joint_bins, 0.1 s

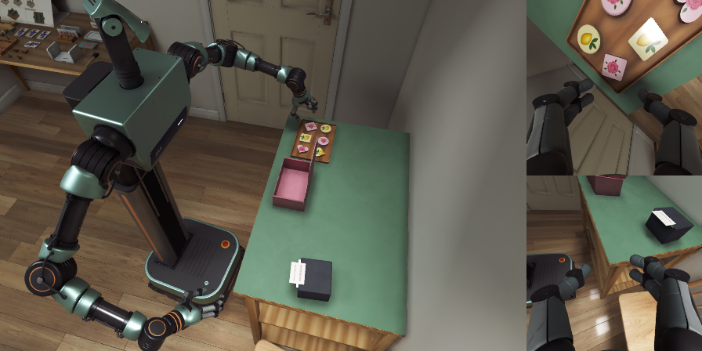R joints -21 54 90 118 -61 -25, 393 -338 108, 31 78 -54, 95 -20 25, 55, tips 0 -43 146, 12 30 147, -12 30 147. L joints -11 62 91 48 -70 51, 422 598 104, 17 23 -96, -66 -69 -29, 63, tips 0 43 146, 12 -38 147, -12 -38 147. Torso joints 800. Base. Camera 713 -631 1261, -24 56 -79, 93 36 -3

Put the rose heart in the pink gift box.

128 128 128 128 128 128 80 128 132 128 128 130 128 128 130 128 128 119 140 116 123 131 115 128 132 127 128 129 127 128 129 127 128 128 128 128
